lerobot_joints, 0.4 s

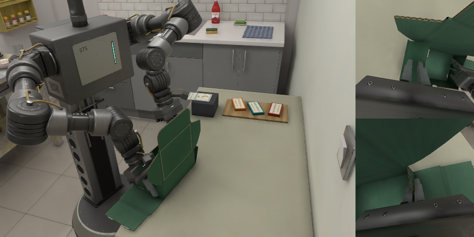R joints 89 31 -110 104 -58 -33 -26, 598 -204 22, 50 4 -86, 7 -100 -1, 2. L joints 110 -3 -113 100 -66 -8 19, 540 -10 125, 40 -2 -92, 9 -99 7, 14. Torso joints 745. Base. Camera 1109 -656 734, -55 64 -53, 77 63 -5
{"right_j1.pos": 89.2, "right_j2.pos": 31.3, "right_j3.pos": -109.6, "right_j4.pos": 104.4, "right_j5.pos": -57.5, "right_j6.pos": -32.9, "right_j7.pos": -26.4, "right_grip.pos": 2, "left_j1.pos": 109.5, "left_j2.pos": -3.4, "left_j3.pos": -113.5, "left_j4.pos": 100.0, "left_j5.pos": -66.3, "left_j6.pos": -8.0, "left_j7.pos": 18.9, "left_grip.pos": 13, "t1.pos": 744.8, "forward.pos": 0.0, "left.pos": 0.0, "turn_left.pos": 0.0}

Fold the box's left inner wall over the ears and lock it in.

{"right_j1.pos": 87.9, "right_j2.pos": 31.8, "right_j3.pos": -110.2, "right_j4.pos": 104.6, "right_j5.pos": -55.1, "right_j6.pos": -35.9, "right_j7.pos": -28.3, "right_grip.pos": 0, "left_j1.pos": 107.0, "left_j2.pos": 2.2, "left_j3.pos": -113.3, "left_j4.pos": 103.9, "left_j5.pos": -61.7, "left_j6.pos": -12.6, "left_j7.pos": 17.9, "left_grip.pos": 13, "t1.pos": 744.0, "forward.pos": 0.0, "left.pos": 0.0, "turn_left.pos": 0.0}
